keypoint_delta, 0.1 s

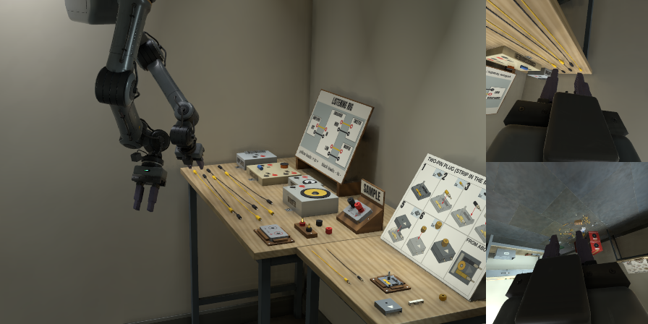R -302 646 1765, -15 85 -51, 96 0 -28, 34. L -177 645 2221, 17 71 69, -97 0 24, 34. Base. Camera 1580, 0 27 96, 100 0 0

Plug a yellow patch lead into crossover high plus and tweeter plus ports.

R501500501501500500501500500 L501500501500499500500499500 B552480557
